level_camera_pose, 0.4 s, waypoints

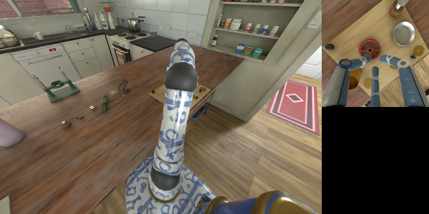R 117 421 681, 5 95 31, 94 6 -34, 26, tips 0 -21 146, 18 10 146, -18 11 147. Base. Head -46 46. Camera 556, 0 72 70, 100 0 0
R529605420505595531594506466026t500500500i500500500m500500500 B500500500 E500500

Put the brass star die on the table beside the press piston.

R565611424510595530577512437026t500501500 E501500
